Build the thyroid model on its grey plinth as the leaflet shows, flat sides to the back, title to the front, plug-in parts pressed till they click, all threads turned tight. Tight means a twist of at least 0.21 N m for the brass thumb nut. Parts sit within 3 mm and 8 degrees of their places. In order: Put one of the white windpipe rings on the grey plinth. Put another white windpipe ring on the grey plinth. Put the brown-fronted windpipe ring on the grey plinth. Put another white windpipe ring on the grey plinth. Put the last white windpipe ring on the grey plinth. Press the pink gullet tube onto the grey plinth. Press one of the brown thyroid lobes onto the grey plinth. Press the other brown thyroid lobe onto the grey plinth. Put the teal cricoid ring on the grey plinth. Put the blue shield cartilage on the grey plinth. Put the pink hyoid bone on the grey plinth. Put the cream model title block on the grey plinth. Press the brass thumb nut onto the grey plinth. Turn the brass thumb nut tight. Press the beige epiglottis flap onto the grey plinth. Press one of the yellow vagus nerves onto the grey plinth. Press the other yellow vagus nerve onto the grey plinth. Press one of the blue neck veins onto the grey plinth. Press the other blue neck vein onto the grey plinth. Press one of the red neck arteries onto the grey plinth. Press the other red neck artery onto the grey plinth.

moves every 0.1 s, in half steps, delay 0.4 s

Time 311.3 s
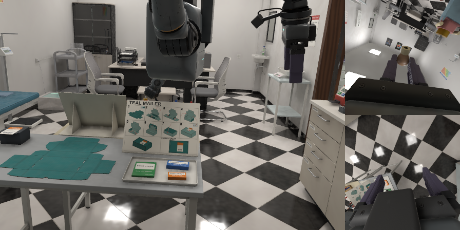C516 R579525447516597516480519404094e492455425 L472599761506502600402519505028e522525695

L499526502501500503500
hold
L500504500
hold
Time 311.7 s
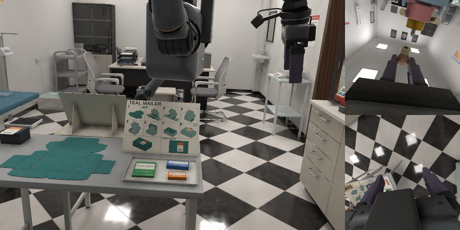C516 R579525447516597516480519404094e492455425 L458603771506488599400501506028e506541686

hold
hold
L500506500
L501512498498504499500
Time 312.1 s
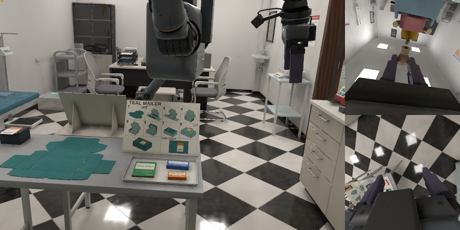C516 R579525447516597516480519404094e492455425 L458606771506488599400500506028e504545683

L499516497
L501514498
L503510499
hold
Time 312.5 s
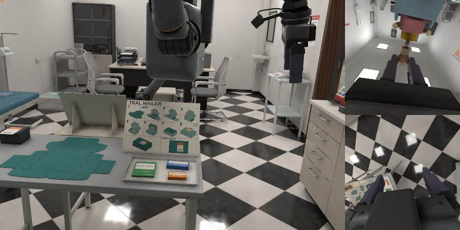C516 R579525447516597516480519404094e492455425 L458607771507488599400500507028e504546683

hold
hold
hold
hold
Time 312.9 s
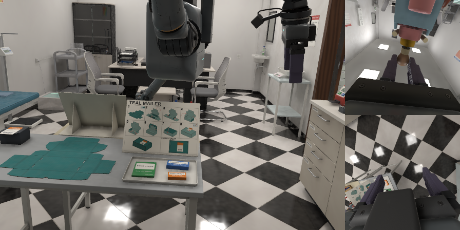C516 R579525447516597516480519404094e492455425 L458610771508488599400500508028e502549680

L499498502
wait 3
L499504502
L501508503500500500512
L501506503
hold
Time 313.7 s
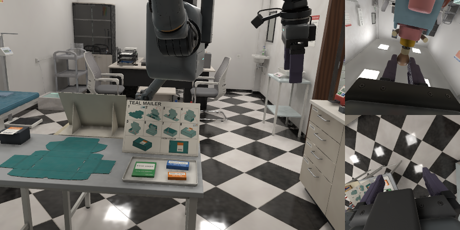C516 R579525447516597516480519404094e492455425 L458609771508489599400500508028e502549680

hold
hold
hold
L500498500
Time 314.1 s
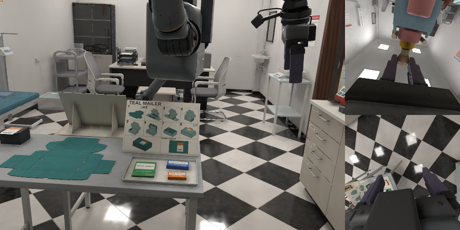C516 R579525447516597516480519404094e492455425 L458610772508488599400500508028e502550679

L500478500
L499460502500500496500
L501462507492498479500
L502474505481498460500
L500480504476496447500
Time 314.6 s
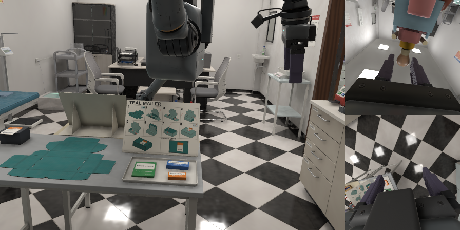C516 R579525447516597516480519404094e492455425 L458610772508489599400500508040e502550679

L498484504476492443500
L500490504475488440500
L500492504475486440500e539460520
L500490504477484441500e545470516
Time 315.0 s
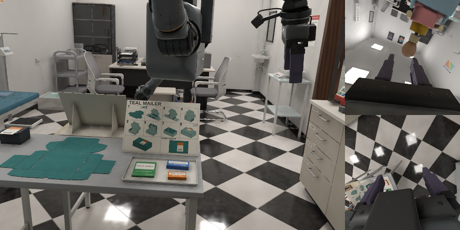C516 R579525447516597516480519404094e492455425 L458603772506495600402517506040e508539687

L501492503479480442500e549474514
L499492502480476442500e548474511
L499492502482472443500e542480509
L499492502484468444500e543480507
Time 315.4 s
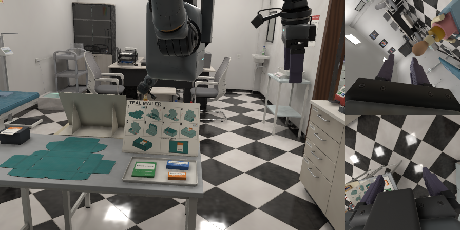C516 R579525447516597516480519404094e492455425 L458600773498516599423563489040e516528693

L499492502486466445500e540480505
L499492502487464448500e531482503
L497492501489462448496e530480503
L497492501490458449500e528480502
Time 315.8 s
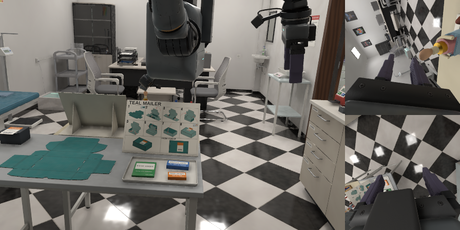C516 R579525447516597516480519404094e492455425 L458598773490533594462586466040e526522696

L498492499491456452494
L498492499492454455500
L498492499494452455500
L500492500497448459500
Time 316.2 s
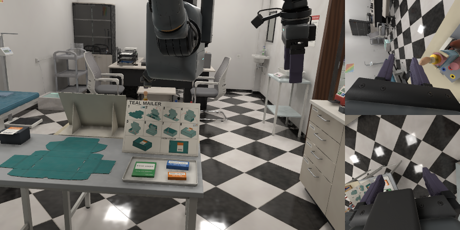C516 R579525447516597516480519404094e492455425 L457596774481548586510588453040e533518697

L500490500498446462497
L500492500500446462500
L496490500503444466500
L498490499505442469500
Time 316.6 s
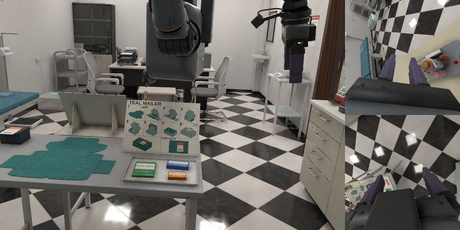C516 R579525447516597516480519404094e492455425 L457595773471561574555574461034e538513697

L500492500506440472500
L500498500510440474500
L498504499511438476500
L499510497511438481500
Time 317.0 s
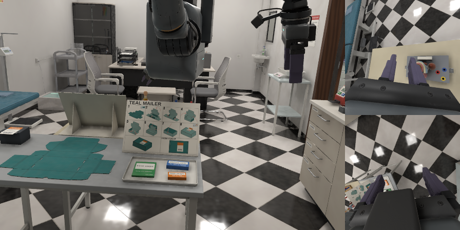C516 R579525447516597516480519404094e492455425 L456593773460570559584554492031e542510697

L497514497514438484500
L497516497517438488500
L498516495518438491500
L498516495519436491500
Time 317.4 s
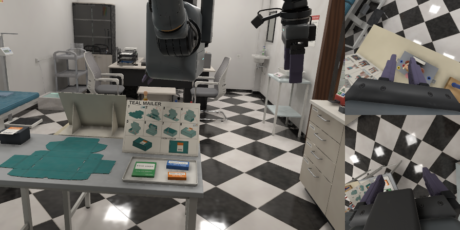C516 R579525447516597516480519404094e492455425 L457593773450575543586536536031e542509697

L498516495521438497500
L496516494522440501500
L498518495522444501500
L495516496521454503500
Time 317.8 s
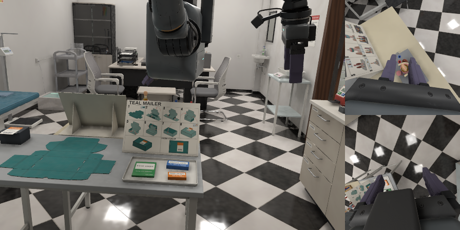C516 R579525447516597516480519404094e492455425 L456596772440576526561522576031e540512697

L497516497516464503500
L502518496510476502500
L499518497505488503500
L500512500
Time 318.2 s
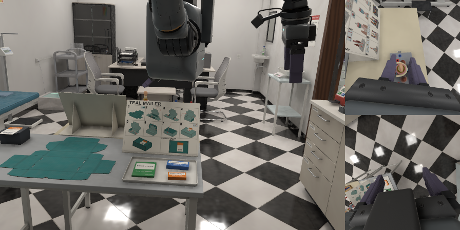C516 R579525447516597516480519404094e492455425 L455599771433573511526509596031e533517697

L500504500
hold
L502500501500500500500
L500500500
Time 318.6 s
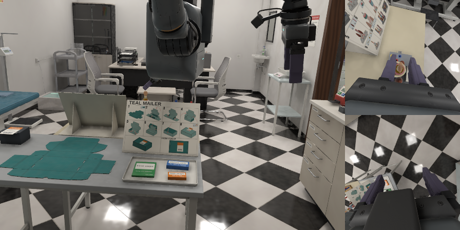C516 R579525447516597516480519404094e492455425 L455604770430571504506500600031e528522696

L500504500
L497518501500496500500
L496532498500492500500e452544484
L495534497
L500528500
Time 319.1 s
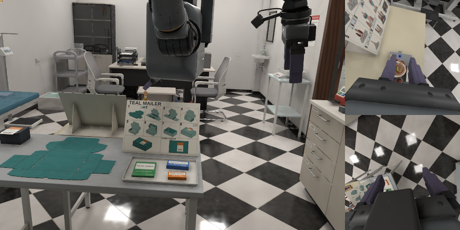C516 R579525447516597516480519404094e492455425 L455604770429571504506500600031e527523696

L502514501
hold
hold
L500500500500500500469
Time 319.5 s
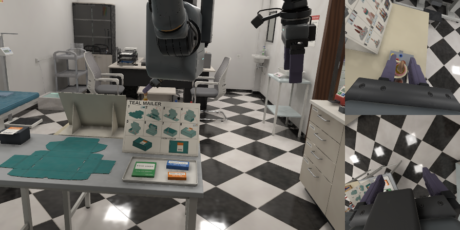C516 R579525447516597516480519404094e492455425 L454610770429571501502500600031e519530693

hold
hold
hold
hold
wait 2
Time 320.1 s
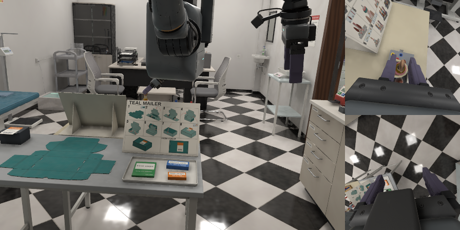C516 R579525447516597516480519404094e492455425 L455611770429571501502500600031e518532692

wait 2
L500502500500504500500
L499500502500508500500
hold
L500500500
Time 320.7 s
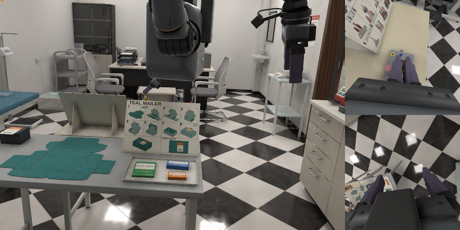C516 R579525447516597516480519404094e492455425 L455611770429571501502500600010e518532692

hold
hold
L499500502
L497504503
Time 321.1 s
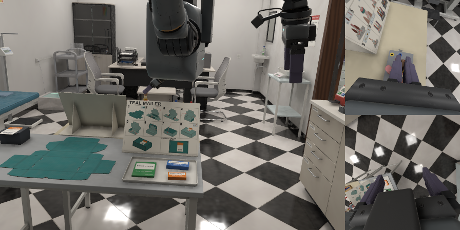C516 R579525447516597516480519404094e492455425 L455611770429571504506500600010e521530693

L495512502
L495520502
L496520500
L496516500
L497508501
